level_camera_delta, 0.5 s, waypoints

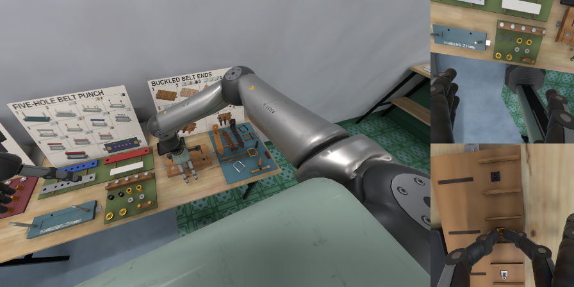R -141 661 355, 14 99 10, 30 6 -95, 3, tips 0 -13 145, 23 95 136, 0 8 146, -23 97 134. L -442 361 120, 0 100 0, 93 0 37, 126, tips 0 76 145, 23 -74 147, 0 -74 147, -23 -74 147. Base. Head -22 54. Camera 707, 0 81 59, 100 0 0

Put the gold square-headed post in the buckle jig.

R500500500500500500505t500497500i500500500m500504500r500500500 L500500500500500500500 B500500500 E501500
